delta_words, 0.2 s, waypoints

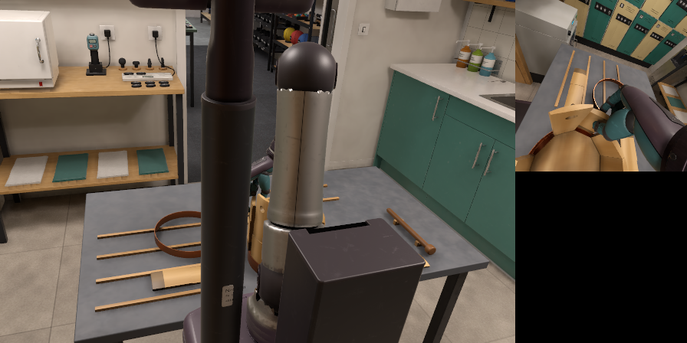R 27 571 880, 4 98 -21, -100 5 2, 2, tips 15 35 124, 16 59 125, 7 45 64, -10 42 58, -22 41 53. Base. Camera 729, 3 47 88, 100 -7 0

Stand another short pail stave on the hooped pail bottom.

R right 3 down 1 ccw 1 tipright 1 close 2t501507498i500495498m500500501r501499501l501500500 B500500500
